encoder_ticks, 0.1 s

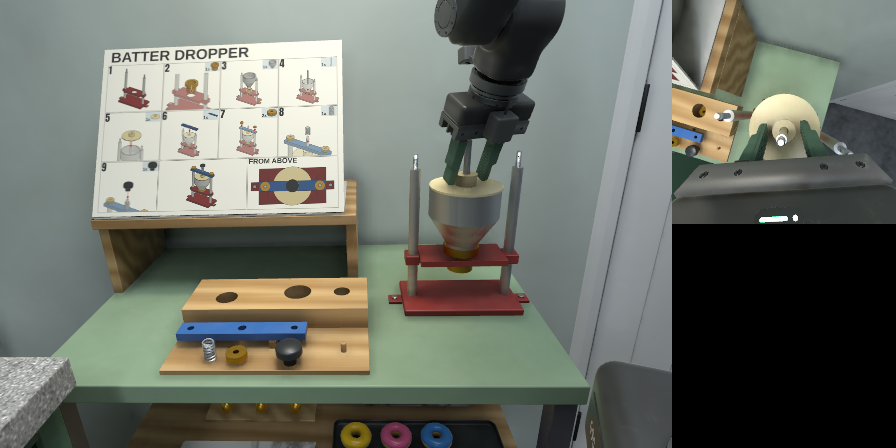R joints 49 30 104 0 25 0, 326 -402 218, 24 -27 -93, -75 -66 0, 46. Torso joints 516. Camera 246 261 392, 38 -85 -36, -92 -40 -4
2602,2389,3231,2051,2331,2046,46,516

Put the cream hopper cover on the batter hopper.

2601,2383,3232,2051,2336,2047,46,516
